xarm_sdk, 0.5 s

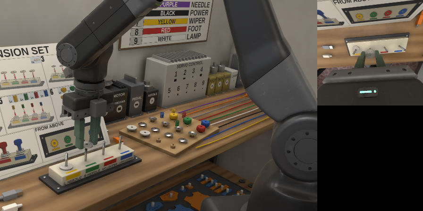R 367 345 87, 0 0 -100, 53 -85 0, 29. Base. Camera -448 431 492, 90 -28 -34, -25 -96 11
arm.set_servo_cartesian([367.5, 344.8, 86.9, 179.9, 0.1, 32.1])
arm.set_gripper_position(228)
base.move(0.0, 0.0, 0.0)

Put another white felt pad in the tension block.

arm.set_servo_cartesian([368.8, 345.3, 79.9, 179.9, 0.1, 32.1])
arm.set_gripper_position(127)
base.move(0.1, -0.1, 0.0)
